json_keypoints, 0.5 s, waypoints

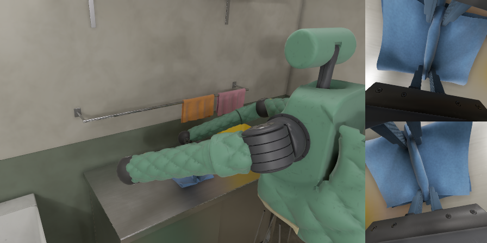R 781 -49 19, -6 1 -100, 12 99 0, 18. L 669 -40 19, 8 -1 -100, -12 -99 0, 18. Base. Camera -270 881 948, 70 -59 -40, -64 -77 3
{"right": {"points": [789.2, -49.8, 138.4, 779.1, -68.0, 18.7, 783.7, -30.2, 18.6]}, "left": {"points": [659.5, -38.2, 138.7, 666.5, -58.5, 19.2, 671.0, -20.8, 19.1]}, "base": [0.0, 0.0, 0.000]}

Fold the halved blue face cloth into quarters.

{"right": {"points": [789.9, -50.6, 135.6, 780.1, -62.3, 15.9, 783.2, -36.9, 15.9]}, "left": {"points": [660.3, -38.4, 136.9, 667.2, -52.2, 17.2, 670.2, -26.9, 17.2]}, "base": [0.0, 0.1, 0.000]}
